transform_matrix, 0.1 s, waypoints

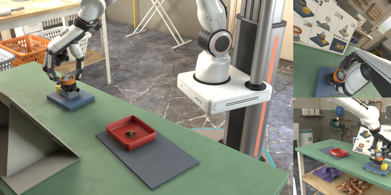R 700 0 879, 0 1 -100, 100 -3 0, 50, tips 21 31 177, 33 102 178, 9 101 178, -14 60 80, -31 59 73. Camera 798 1101 1355, -31 -82 -47, -93 36 -2
matrix: 0.032 0.999 0.001 0.700 0.999 -0.032 0.009 0.000 0.009 0.000 -1.000 0.879; gripper: 0.050; thumb: 0.021 0.031 0.177; index: 0.033 0.102 0.178; middle: 0.009 0.101 0.178; ring: -0.014 0.060 0.080; little: -0.031 0.059 0.073

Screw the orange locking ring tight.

matrix: 0.214 0.977 -0.001 0.700 0.977 -0.214 0.000 0.000 0.000 -0.001 -1.000 0.880; gripper: 0.036; thumb: 0.023 0.046 0.174; index: 0.032 0.095 0.177; middle: 0.008 0.094 0.176; ring: -0.014 0.062 0.079; little: -0.030 0.059 0.073
